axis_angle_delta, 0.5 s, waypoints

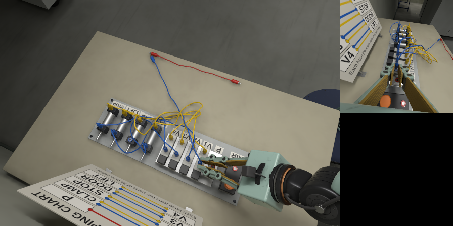R 641 685 102, 70 1 -71, 1 -100 -1, 12. Camera 647 814 839, 22 -31 -92, -90 -42 -8

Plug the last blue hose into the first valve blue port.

position: 0.0 -0.1 -1.0; rotation: -0.15 -0.99 -0.01 2.1; gripper: 0.0
